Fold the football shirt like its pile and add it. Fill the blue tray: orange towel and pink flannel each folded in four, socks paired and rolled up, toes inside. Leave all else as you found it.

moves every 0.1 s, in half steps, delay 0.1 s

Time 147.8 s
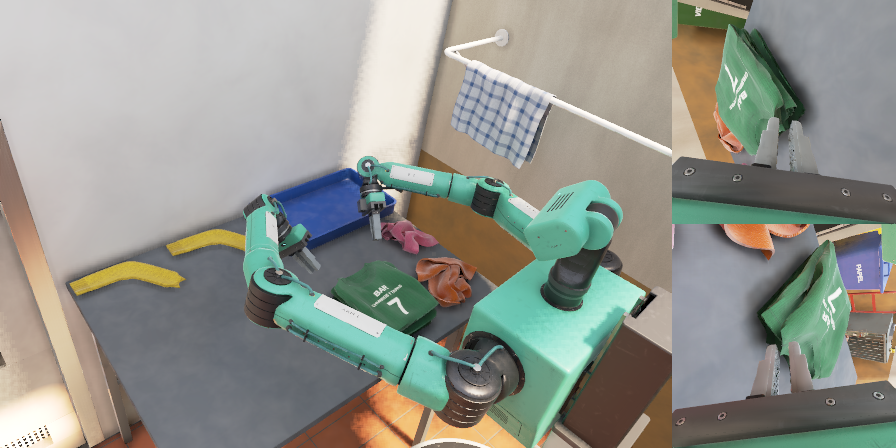C538 R552756555515564425513423437012e633718567 L507749514568571480434571526013e484697434

L477484475520510518500
L477486475521510519500
L478486474521510519500
L478488474520510518500
L479492476518510517500
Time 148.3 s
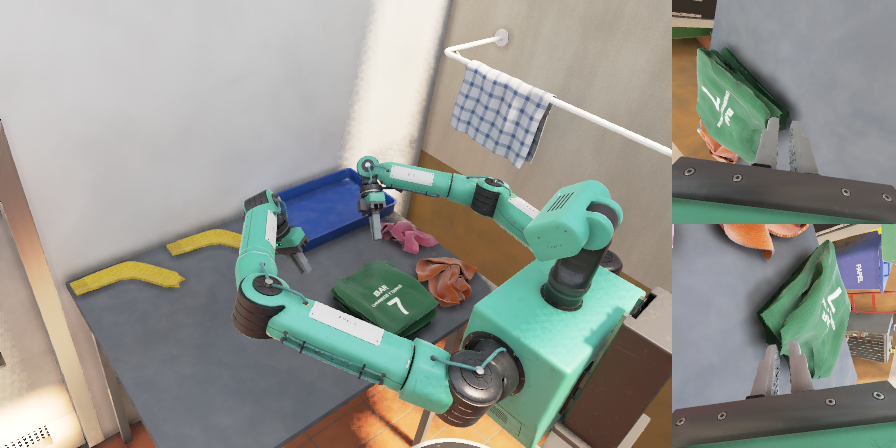C538 R552756555515564425513423437012e633717567 L500745507551586490426549547013e480689419

L484494479514508515500
L489496482512506511500
L494496487509506508500
L497496494
L499498497
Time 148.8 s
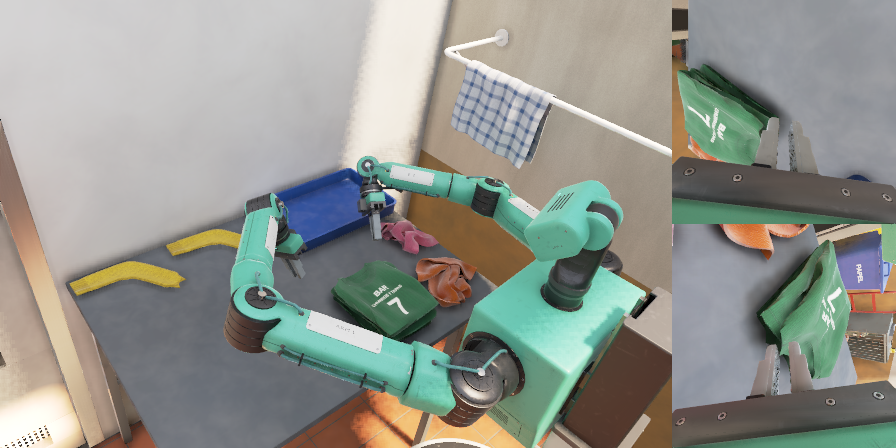C538 R552756555515564425512423437012e633718567 L496745503542591497425537556013e478687412

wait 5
L503498499
hold
hold
R514492499504496505533
R530486501507490511500 L503498499
R544480504512484516500e541474517
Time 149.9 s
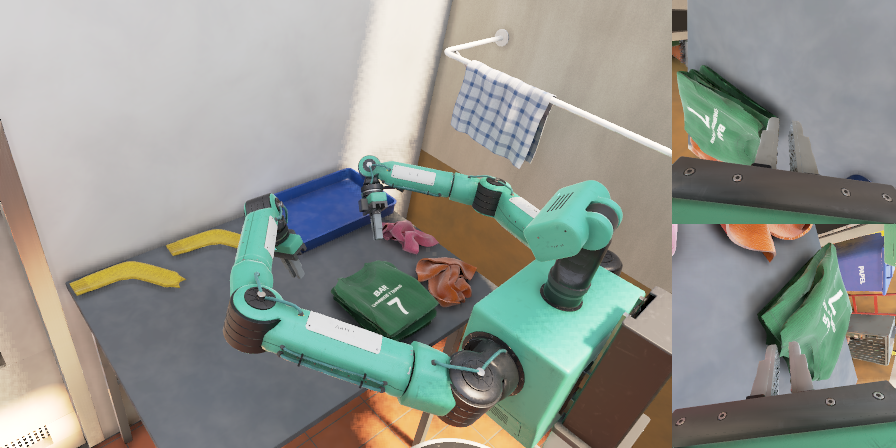C538 R554755555516566427516425436022e634717568 L496745503542591497425537555013e478688411

R553480505515480518500e549460519
R556480502516478521500
R556482502514478520500
R555484501514478520500
R554486498516478521500
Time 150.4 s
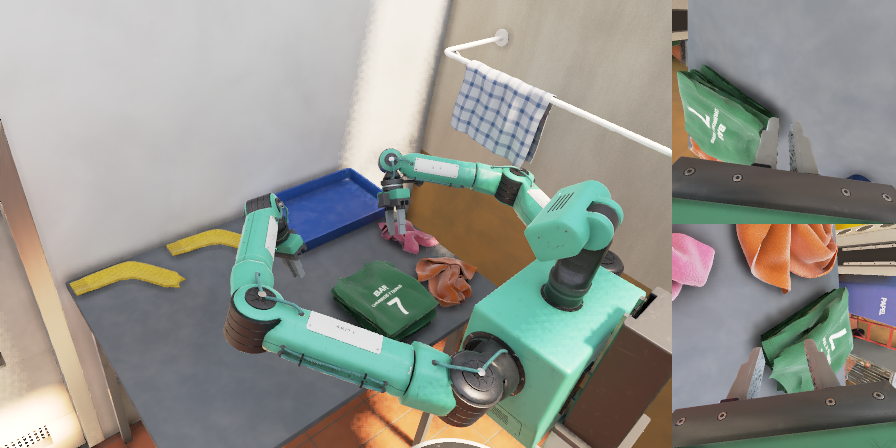C538 R568750556515578439541439432045e650710573 L496745503542591497425537555013e478688411

R554488498516478521500
R555490497514478520500
R553494496514480520500
R553496496515478518500
R552496493514476515500
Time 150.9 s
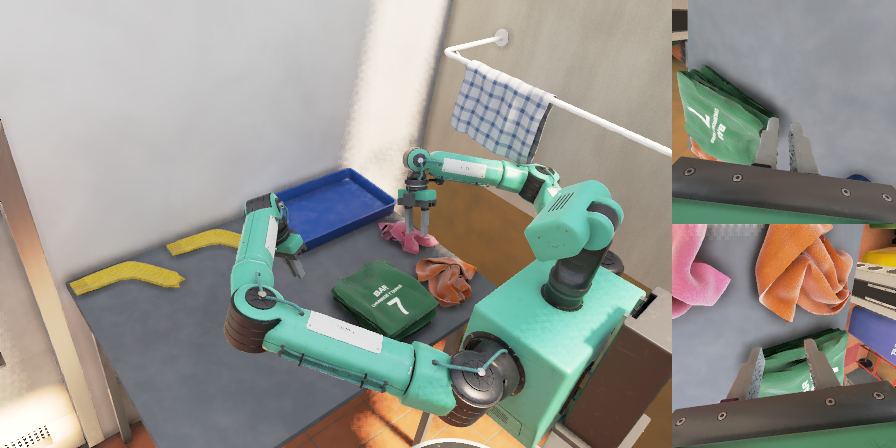C538 R583748556510589455565460435045e668708575 L496745503542591497425537555013e478688412

R552498490514474512500
R552502490515472511500
R552506490513472510500
R551508488514472508500
R551510488514472508500
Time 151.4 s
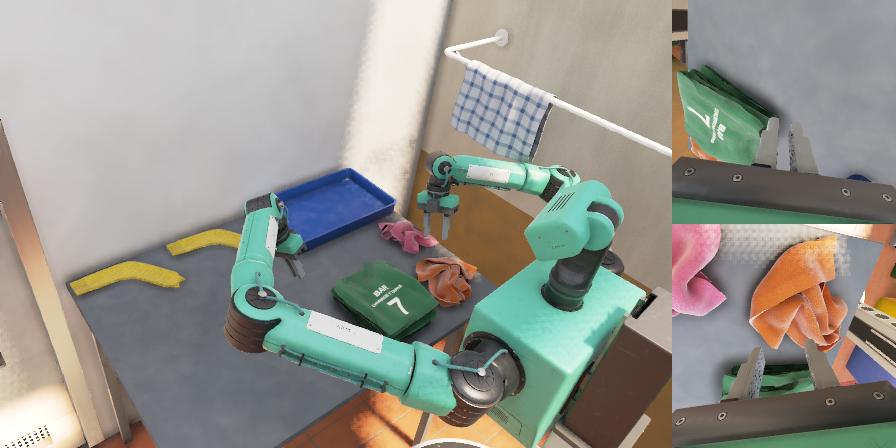C538 R598749553509595471585478452045e686707573 L496745503542591497425537555013e478688412

R551512488514472508500
R552516486514472508500e550496489
R553518484514472508500 Le502494504
R551520483514472508500
R549524482513472510500
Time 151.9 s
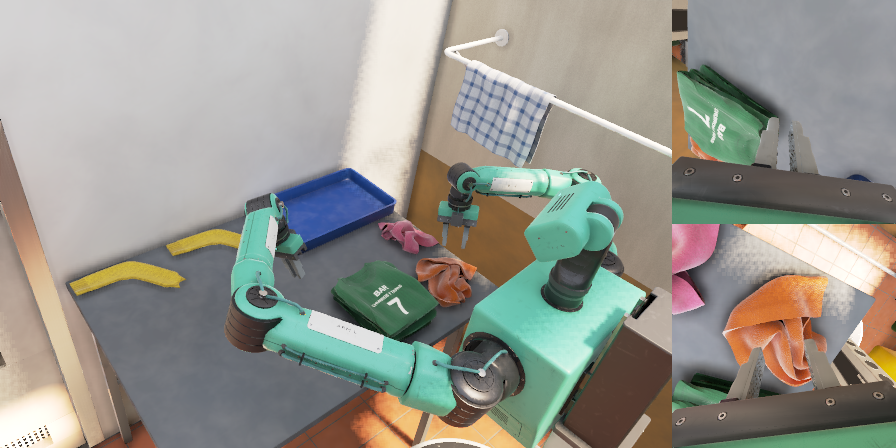C538 R611753550507599485596489473045e697707570 L496745503542591497425537555013e478687412

R549526482513472510500
R545524482514474508500
R538522482510478506500
R531518486509482505500
R522512490507488504500
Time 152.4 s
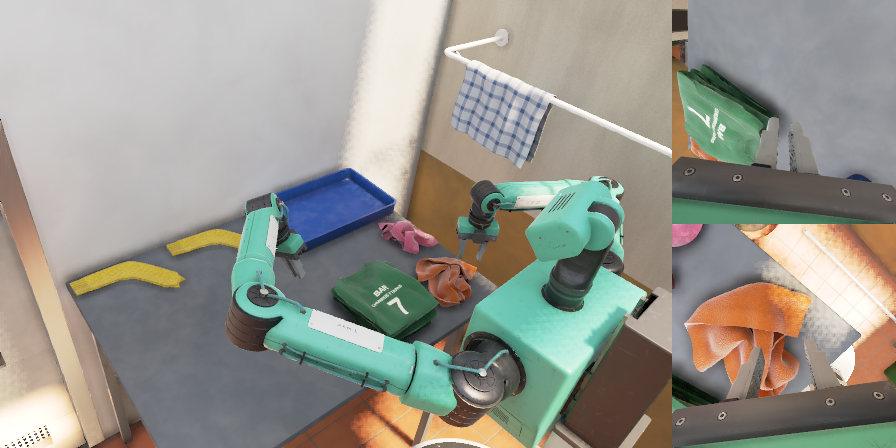C538 R622760546501600498600499496045e712709565 L496745503542591497425537555013e479687412

R511506493503494502500
R502502497500498500500
hold
R501498498
hold
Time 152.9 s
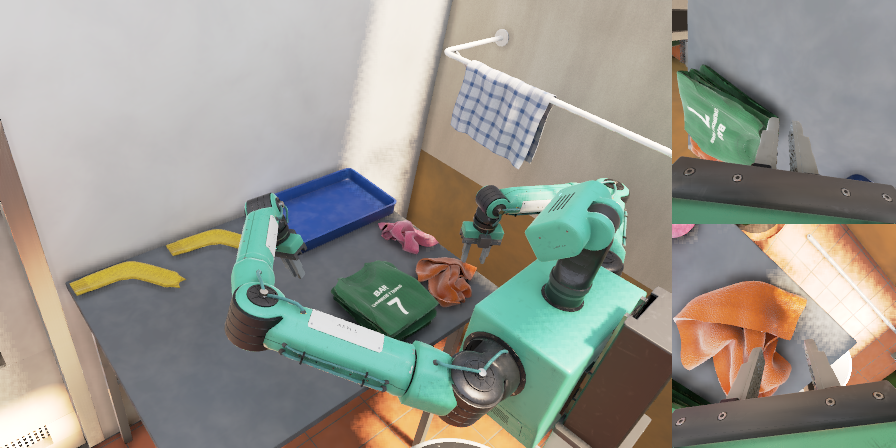C538 R624761545500600500600500500045e716709563 L496745503542591497425537555013e479687412

R501498498500502500495
R503498499501506503500
R504502498501514505500
R506506497503522506500
R509510496502526508500
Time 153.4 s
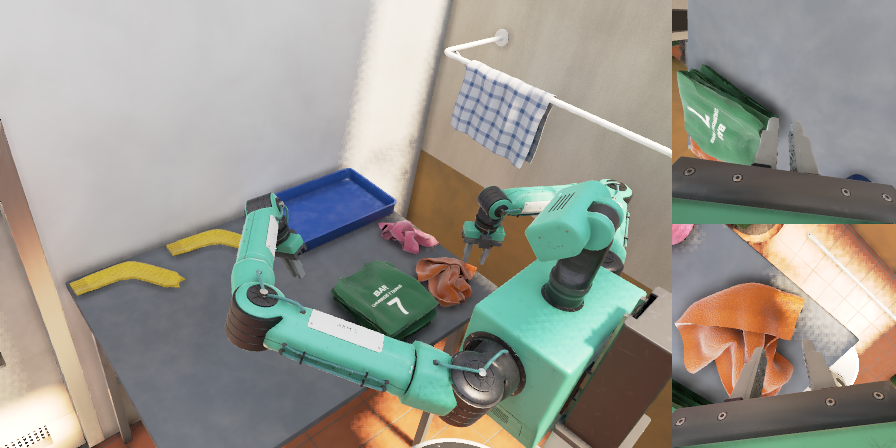C538 R625762545497600501599504490040e718709561 L496745503542591497425537555013e479687412

R507514495501528510500
R506516497503528511500
R505520496504528509500
R505522496502530508500
R504524498501530510500
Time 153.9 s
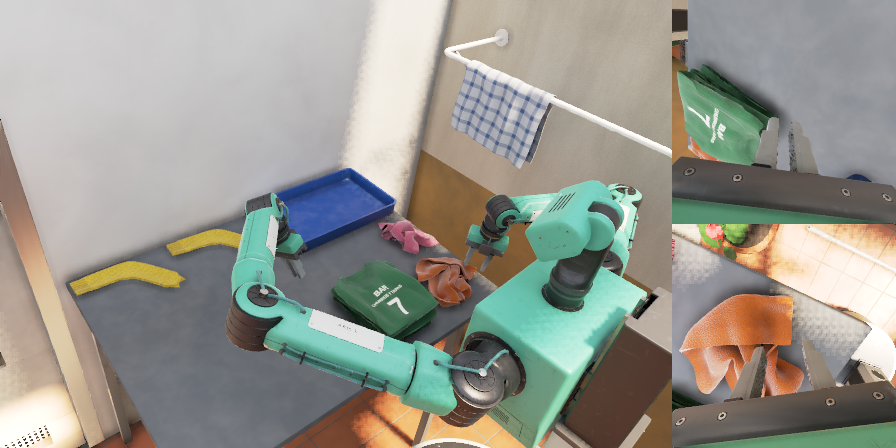C538 R627767544489599506592513464040e724710558 L496745503542591497425537555013e479687412

R503526499501526510500
R501526498503516506500
R501524498
R501522498
R501518498
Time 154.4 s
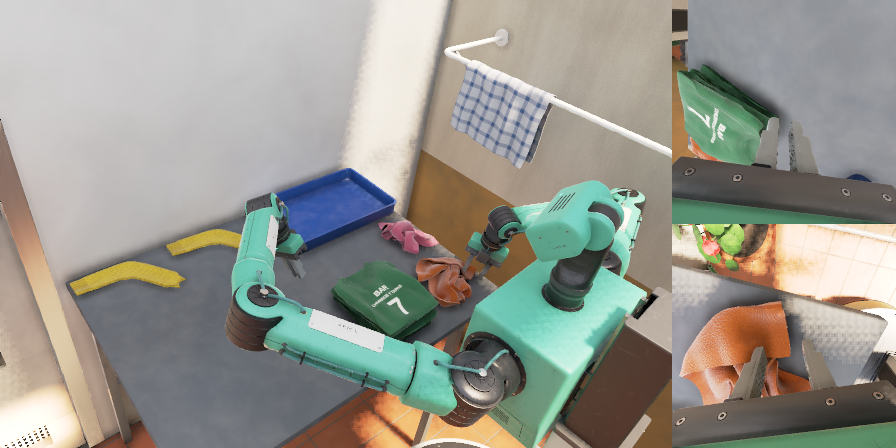C538 R627774544485598508586517452040e727711556 L496745503542591497425537555013e479687412

R499508497500500500500
hold
R501498498
hold
hold
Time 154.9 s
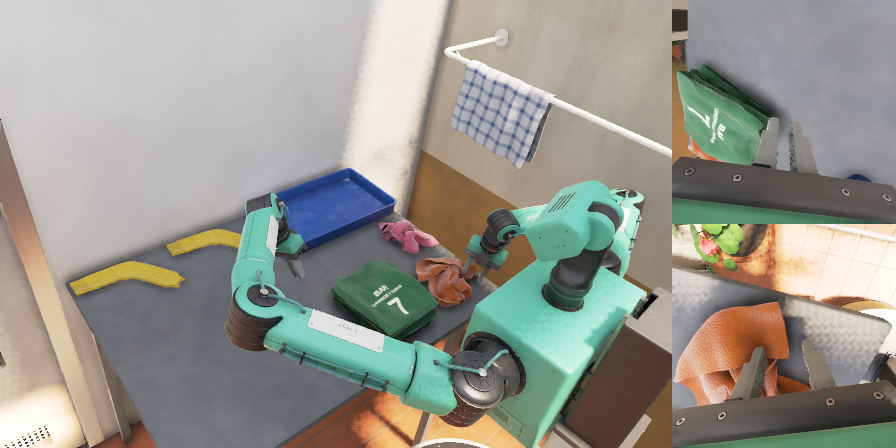C538 R627776544485599508586517452040e726712556 L496745503542591497425537555013e479687412

R501500498
R501504498
R499506497
R499508497
R500508500
R501508498
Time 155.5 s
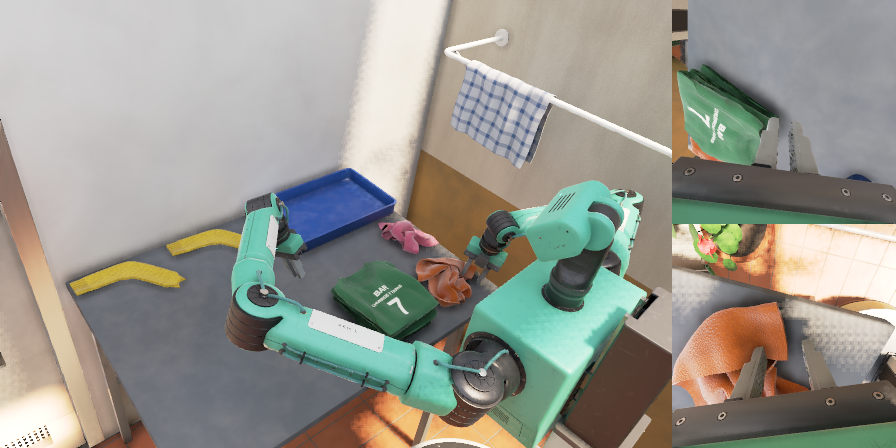C538 R627778544485599508586517452040e726713556 L496745503542591497425537555013e479687412

R501508498
R501508498
R501498498
hold
hold
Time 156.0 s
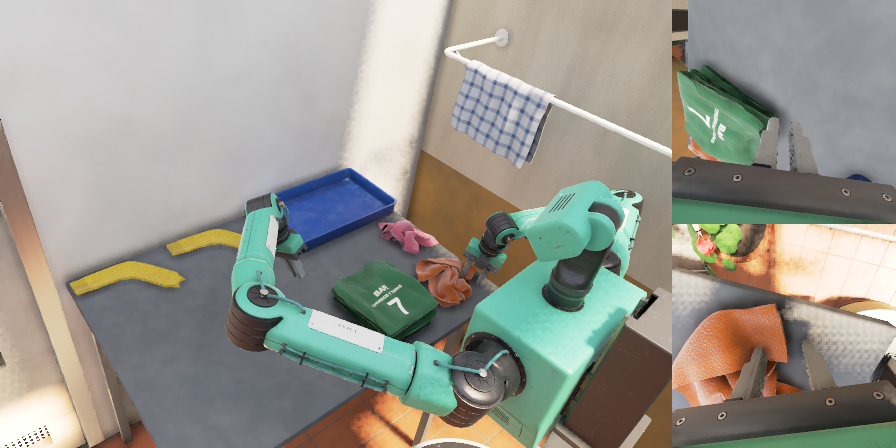C538 R627779544485599508586517452040e726713556 L496745503542591497425537555013e479687412

hold
hold
hold
R500500500500500500480
R497500501
R497500501
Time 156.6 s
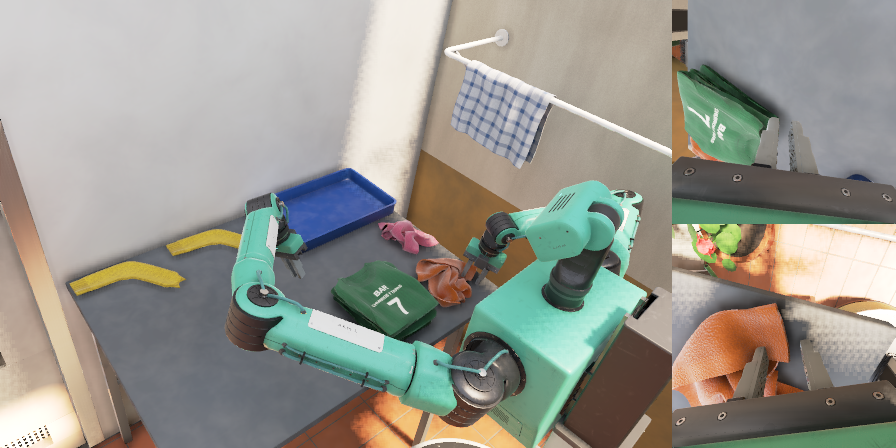C538 R627779544485598508586517452025e726713556 L496745503542591497425537555013e479687412

hold
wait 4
R501500498500500500490
R501500498500500500490
R501500498500500500495
R501500498500500500495
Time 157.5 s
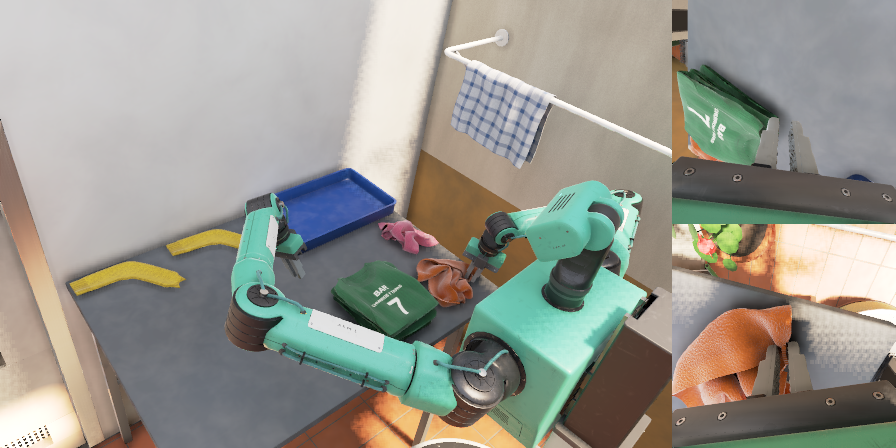C538 R627779544485598508586517452006e726713556 L496745503542591497425537555013e479687412

hold
hold
hold
R501502498501500498490
hold
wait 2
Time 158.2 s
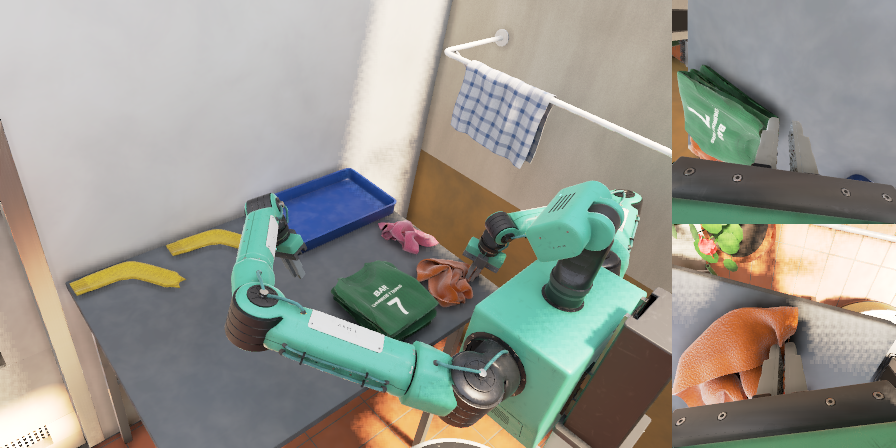C538 R626779544485598509586518453004e726713557 L496745503542591497425537555013e479687412

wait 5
R500492500498500499500
R497480501498500496500
R495468501496500495500
R490456501497500494500
R490452501497500494500
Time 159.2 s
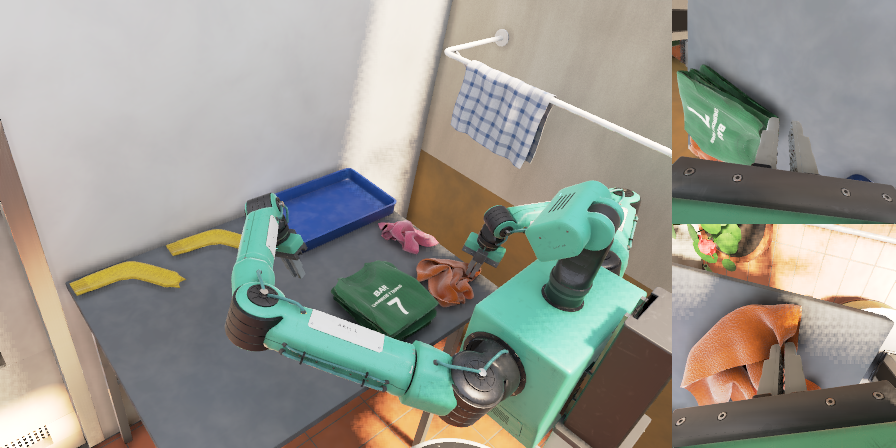C538 R626774545487599506587514452003e724713558 L496745503542591497425537555013e479687412

R490452501497500494500
R491452500497500494500
R491454500497500494500
R493464501
R496476500498500496500
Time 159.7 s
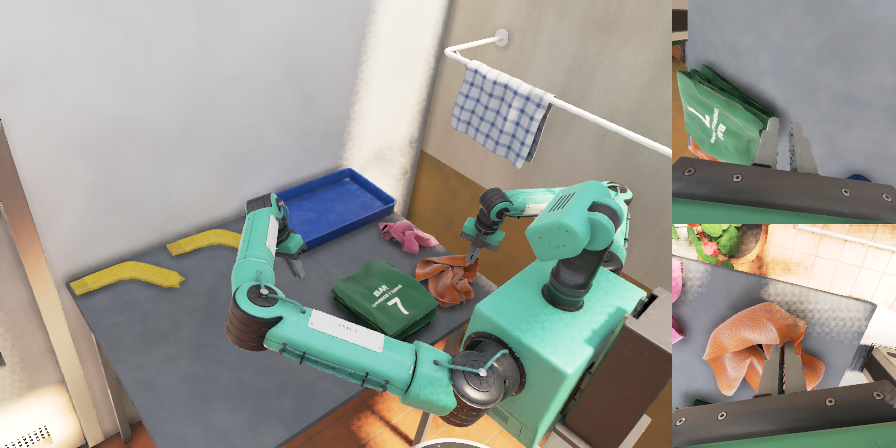C538 R623761546493600504587508452003e718711561 L496745503542591497425537555013e479687412

R499488497
hold
hold
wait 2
R491482500500502500500
R479466500
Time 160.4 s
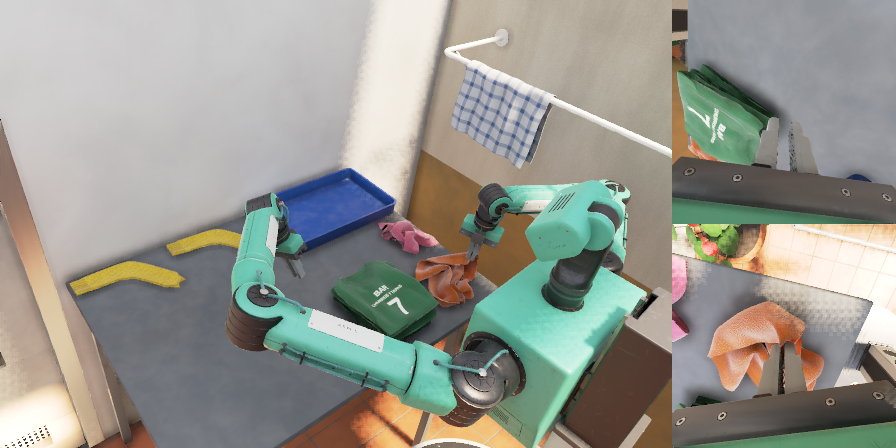C538 R622759546494600503587506451003e716710563 L496745503542591497425537555013e479687412

R470450499500504500500
R466438499502504501500e455478523
R464430498502504501500
R468430500502506501500
R470430499
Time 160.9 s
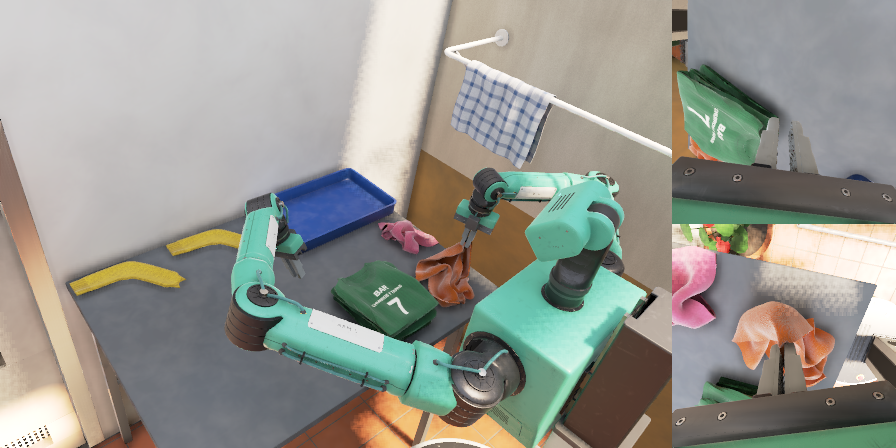C538 R614745546493600504586508449003e707706567 L496745503542591497425537555013e479687412

R475430500500504500500
R478430502500506500500
R481428501502506501500
R486428501505506503500e474466506
R487426502508506507500e483462502
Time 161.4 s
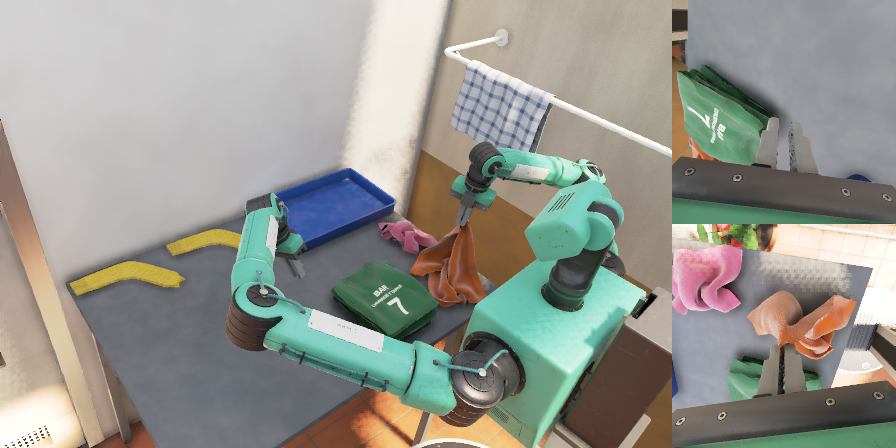C538 R607726547493600505583509445003e696699571 L496745503542591497425537555013e479687412

R490426501508506509500e493452496
R491426500508506509500e499450495
R493424501508506509500e494456494
R493424501508506509500e500452491
R493424501507506511500e497452489
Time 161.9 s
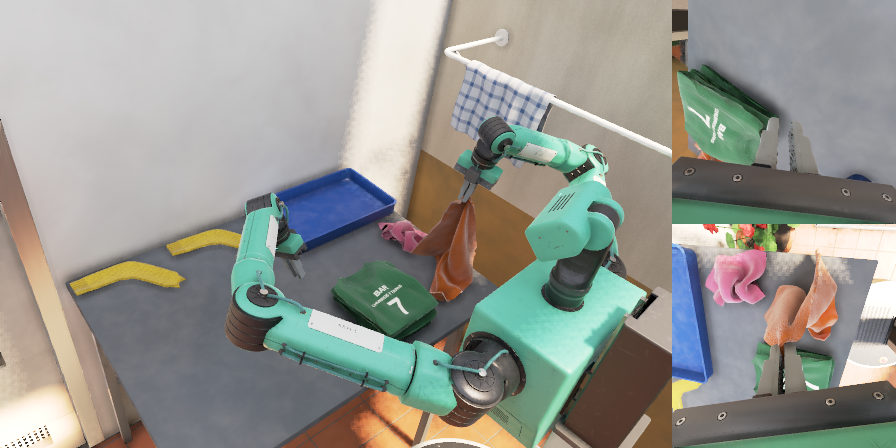C538 R604704548485598513578520441003e693683569 L496745503542591497425537555013e479687412

R494422499507506511500e498452487
R496422500508506509500e500448484
R496422502510506510500e505446480
R495422504511506513500e507450479
R495422504513506514500e503460483
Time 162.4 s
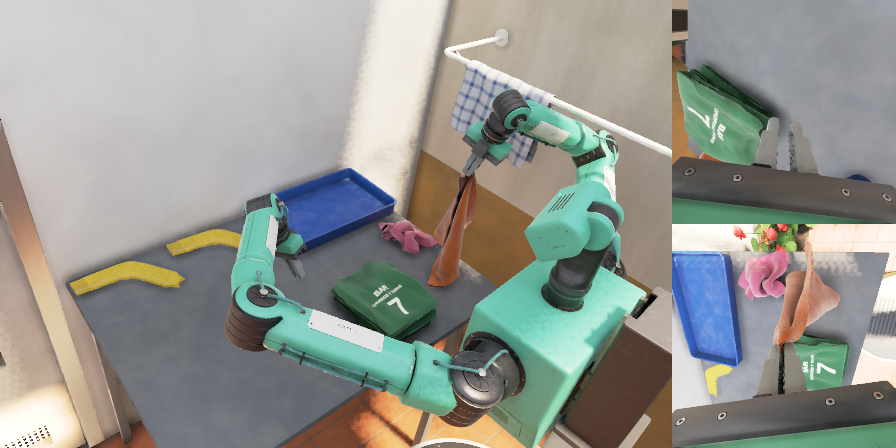C538 R602685549478595521573531439003e694672565 L496745503542591497425537555013e479687412

R501498498500500500500
hold
hold
hold
hold
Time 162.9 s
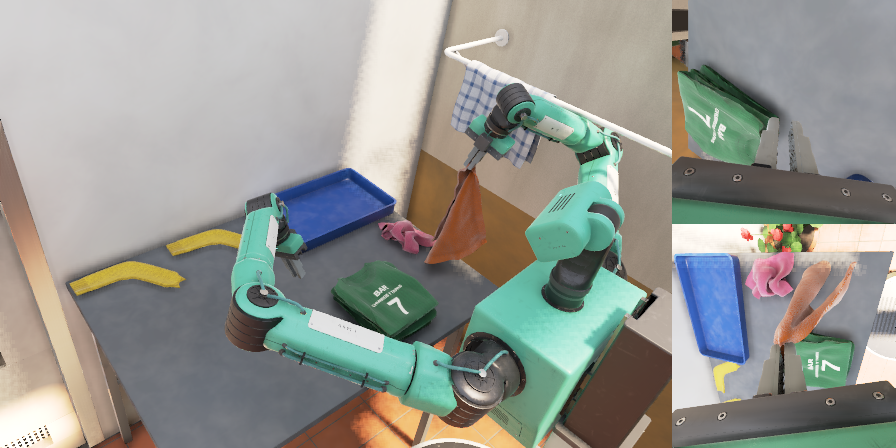C538 R602682549477595522572532439003e694670564 L496744503542591497425537555013e479687412

hold
Re489512507
Re481520512
Re481522512
hold
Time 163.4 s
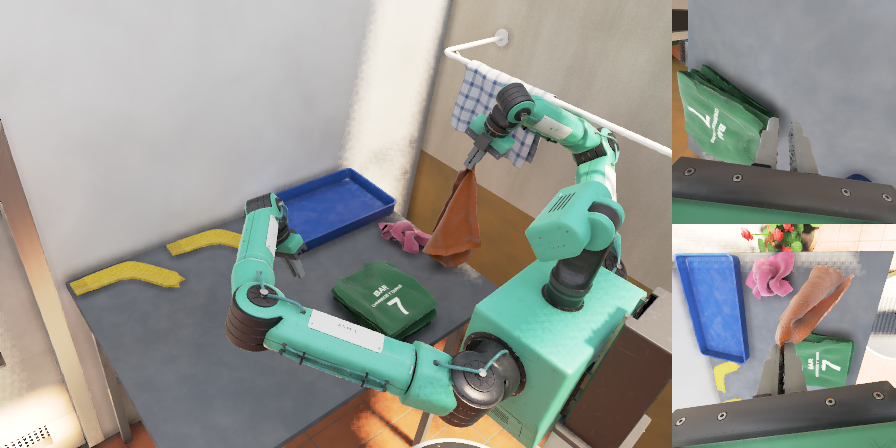C538 R602682549476595522572532439003e693672566 L496745503542591497425537555013e479687412

hold
hold
hold
hold
hold
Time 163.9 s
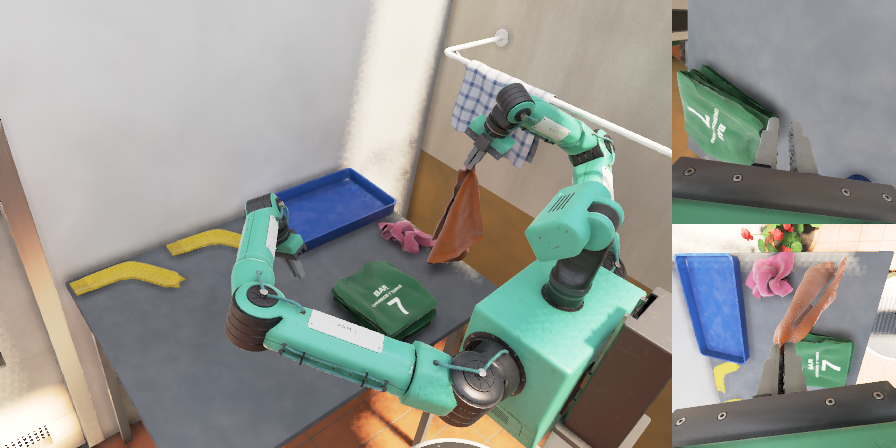C538 R602682549477595522572532439003e692673566 L496745503542591497425537555013e479687412

hold
hold
hold
hold
hold
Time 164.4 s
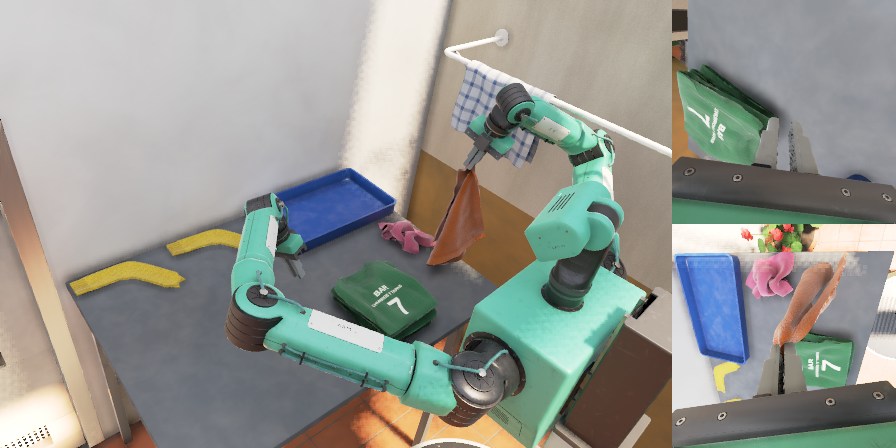C538 R602682549477595522572532439003e692673566 L496745503542591497425537555013e479687412

hold
hold
hold
hold
hold
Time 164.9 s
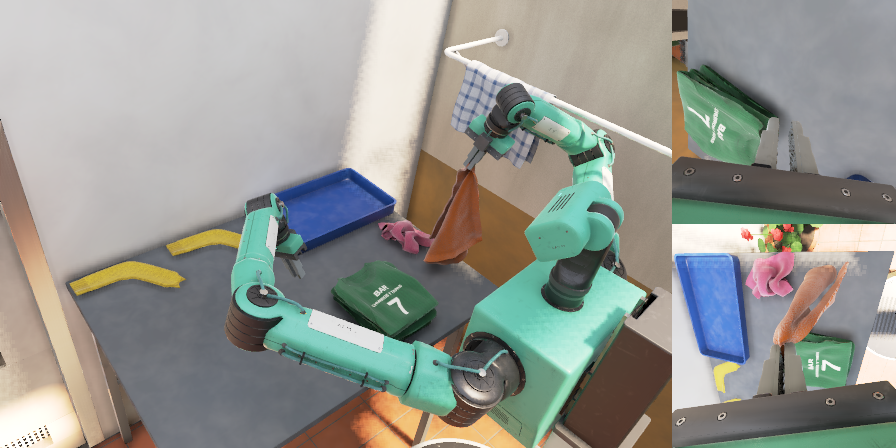C538 R602682549477595522572532439003e692673566 L496745503542591497425537555013e479687412

hold
hold
hold
hold
hold
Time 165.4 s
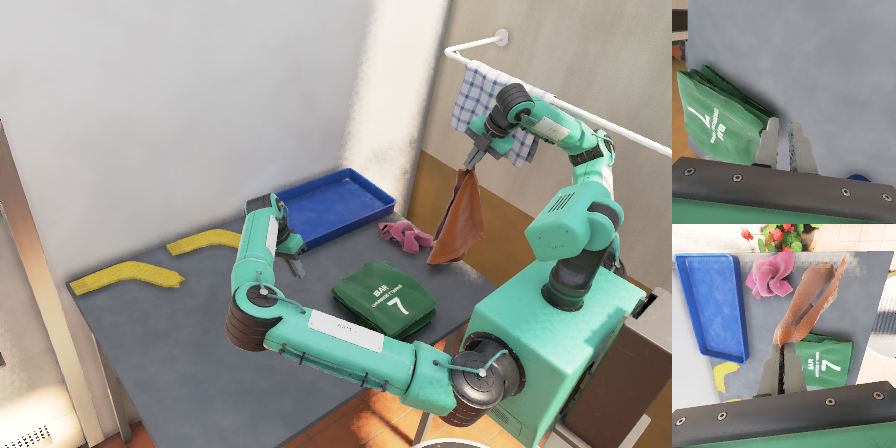C538 R602682549477595522572532439003e692673566 L496745503542591497425537555013e479687412

hold
hold
hold
hold
hold
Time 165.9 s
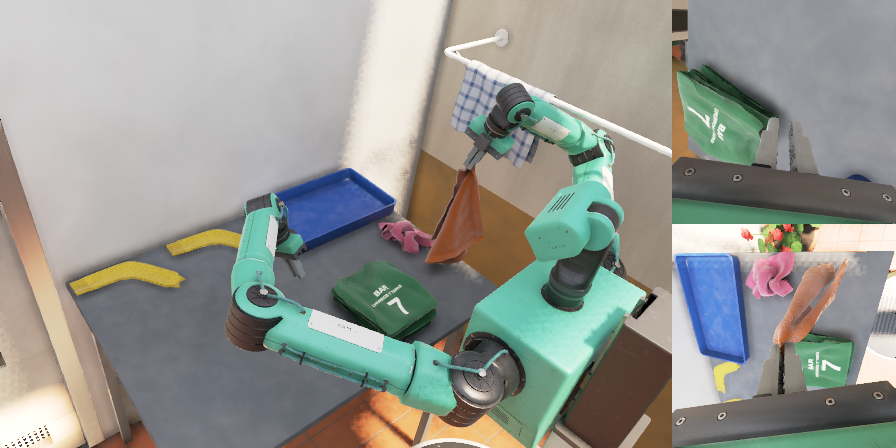C538 R602682549477595522572532439003e692673566 L496745503542591497425537555013e479687412

hold
hold
hold
hold
hold
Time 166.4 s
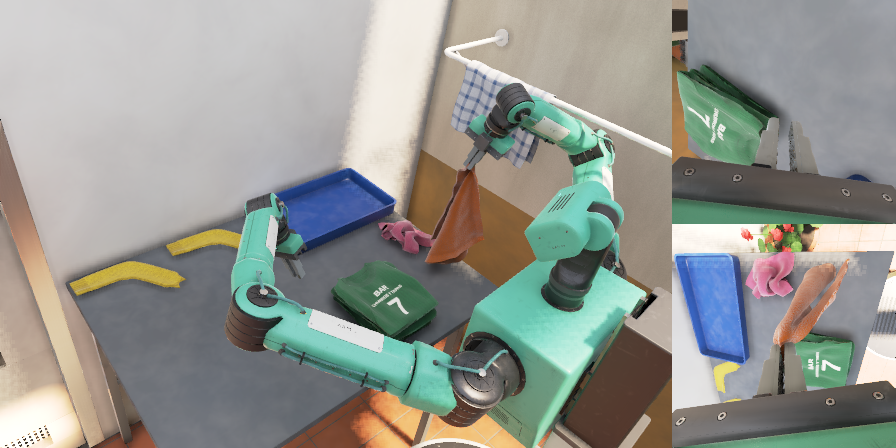C538 R602682549477595522572532439003e692673566 L496745503542591497425537555013e479687412

hold
hold
Re489512507
Re478526515
Re472532516
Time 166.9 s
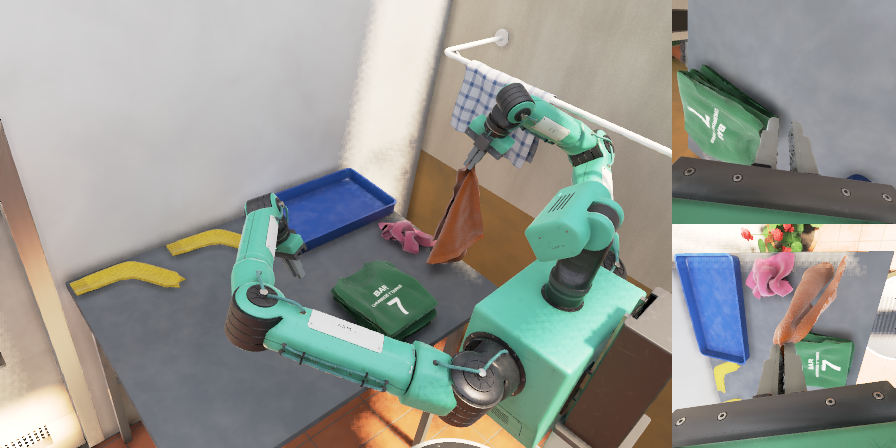C538 R602682549476595522572533439003e691674567 L496745503542591497425537555013e479687412

Re471530514
hold
hold
hold
hold
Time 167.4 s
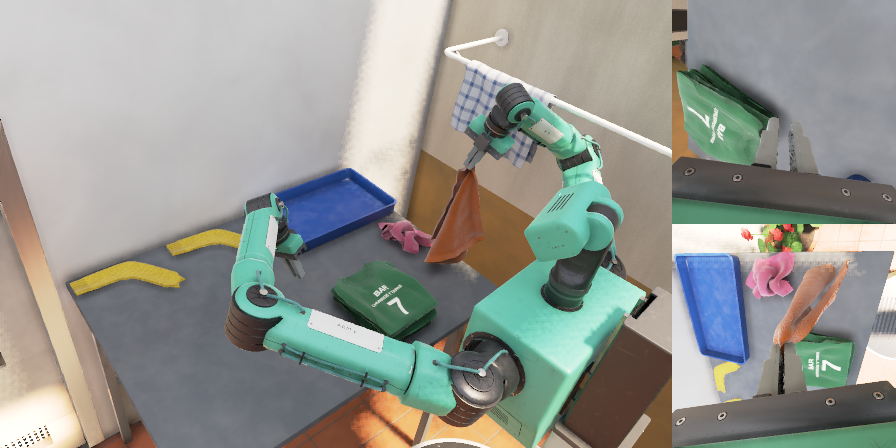C538 R602682549476595522572532439003e686679569 L496745503542591497425537555013e479687412

hold
hold
hold
hold
hold
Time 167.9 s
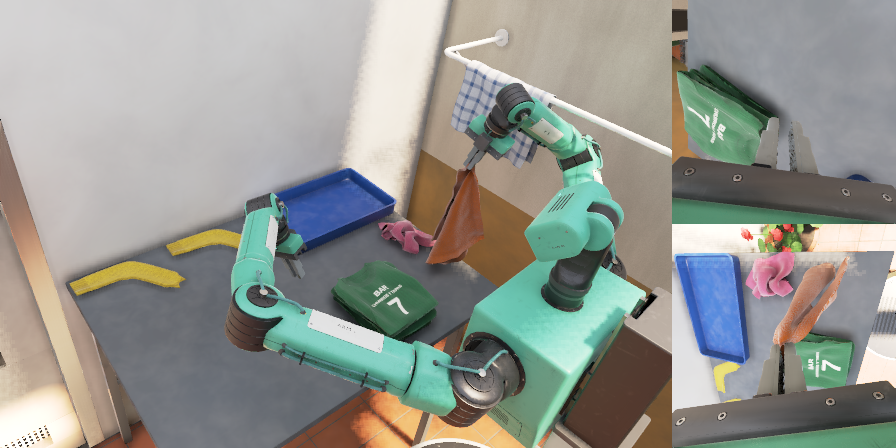C538 R602682549476595522572532439003e686679569 L496745503542591497425537555013e479687412

hold
hold
hold
hold
hold
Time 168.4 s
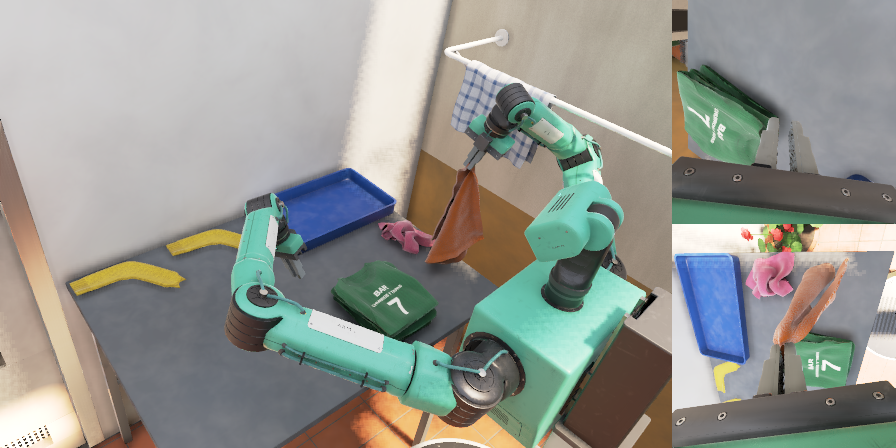C538 R602682549476595522572532439003e686679569 L496745503542591497425537555013e479687412

L505492499504494498500
L511484501507486492500
L517476503510480490500
L520474502511476488500
L520472502512472486500
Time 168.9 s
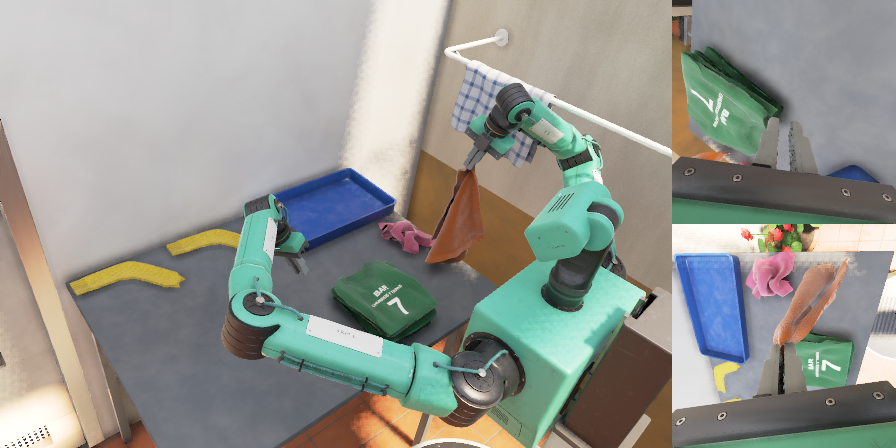C538 R602682549476595522572532439003e686679569 L499741504547588507421538549013e478687408

L519472504513472485500
L519472504513472485500
L519474504512472486500
L520474502514472487500
L520474502514472487500
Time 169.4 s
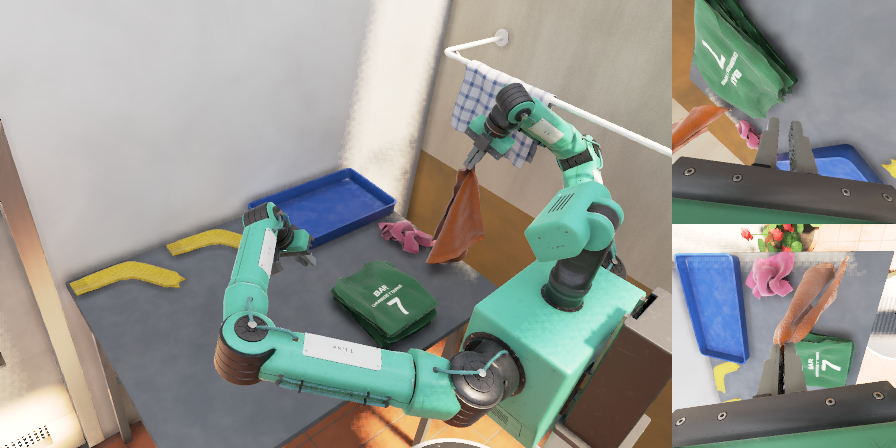C538 R602682549476595522572532439003e686679569 L504734505553579530416544532013e476689396

L518474501513474485500e499506465
L515476502513478482500e500506468
L513478501511482476500
L513478501509486473500
L513478501508488470500
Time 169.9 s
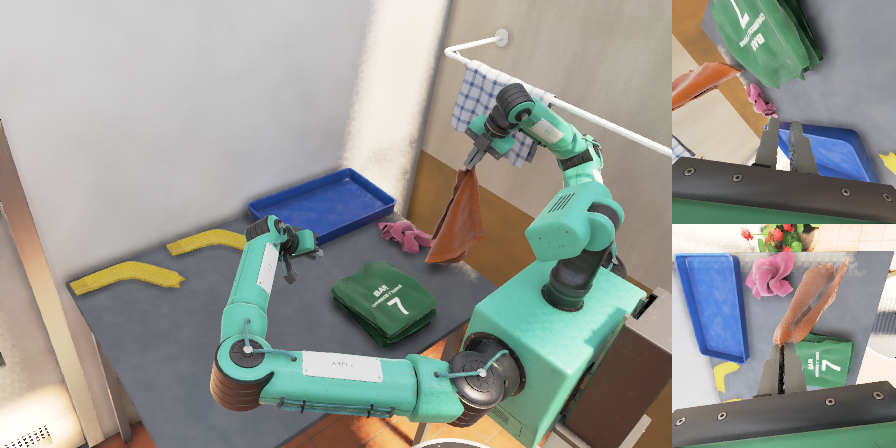C538 R602682549476595522572532439003e686679569 L508728506558564550420557520013e476691385

L513478501509488468500
L515478502510490471500
L513480501510490471500
L513480501511488469500
L512480500511488469500
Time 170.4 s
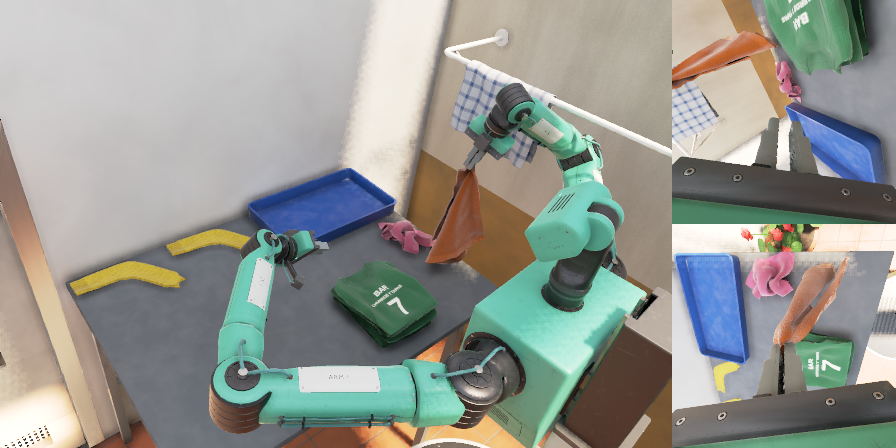C538 R602682549476595522572532439003e686679569 L511723507567542561437576517013e476699380

L512480500510490471500
L513480501510490471500
L513480501508488470500
L512482500508488470500
L510484499509490473500
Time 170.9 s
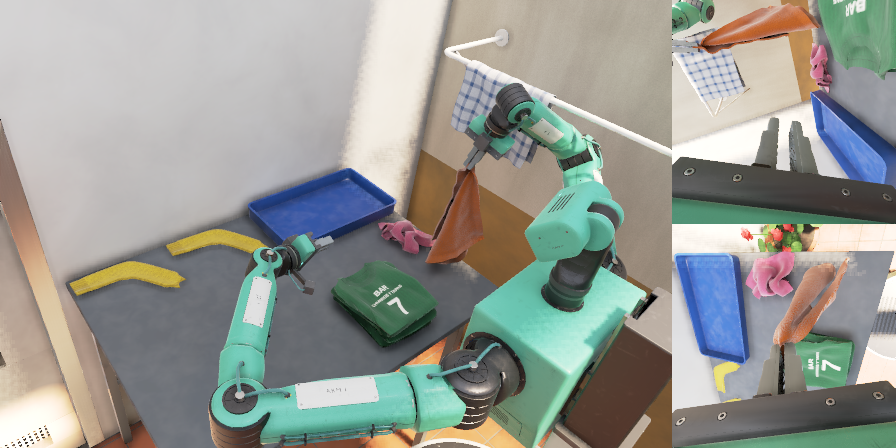C538 R602682549476595522572532439003e686679569 L514717507568517571459589518013e476707375

L508488498508492477500
L505490499505492482500
L505492499505494487500
hold
L501496498501500498500
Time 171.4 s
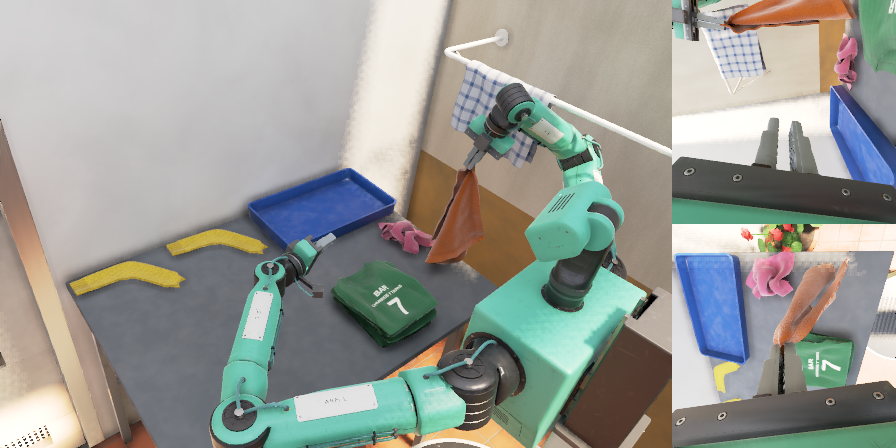C538 R602682549476595522572532439003e686679569 L516715507565500576474594522013e477714371

hold
hold
L514504503503502506510e498498512
L525508509509504512500e496500523
L536510514514506520500e496508528
